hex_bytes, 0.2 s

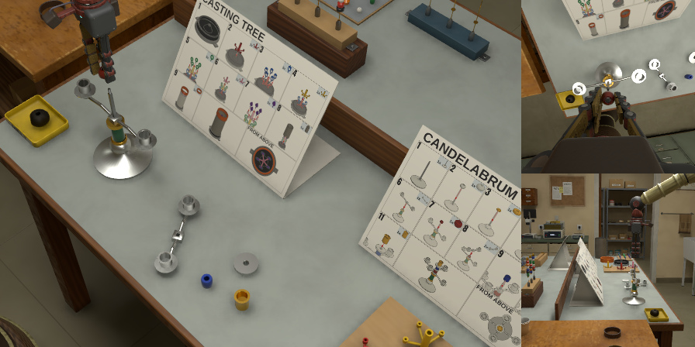R -305 1097 1138, 0 100 1, 57 1 -82, 26. Camera 1382, 1 78 62, 100 -1 0

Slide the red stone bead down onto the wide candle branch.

80480A903800800800E77
